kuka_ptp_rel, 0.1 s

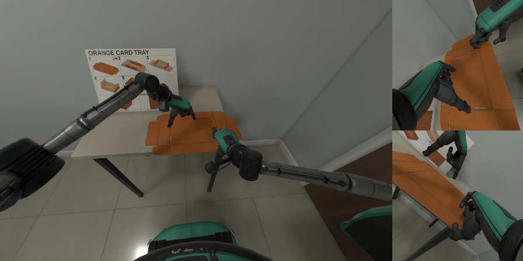R joints 39 62 -70 134 -10 -62 79, 441 -132 31, 38 4 -93, 91 15 38, 27, tips 16 18 106, 16 76 108, 6 44 75, -10 41 66, -22 39 60. L joints 66 26 -60 86 73 -69 -21, 537 4 83, -2 4 -100, -35 94 5, 72, tips 15 12 123, 15 -106 124, 6 -43 75, -10 -40 66, -21 -39 60. Torso joints 243. Camera 137 -9 491, 64 -8 -76, -10 -99 1

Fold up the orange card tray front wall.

R: PTP_REL {A1 -0.03, A2 -0.07, A3 -0.02, A4 -0.14, A5 -0.07, A6 0.07, A7 0.02}
R: GRIP(27.6)
L: PTP_REL {A1 0.20, A2 -3.53, A3 -0.46, A4 -6.23, A5 1.82, A6 0.09, A7 -6.91}
L: GRIP(72.0)
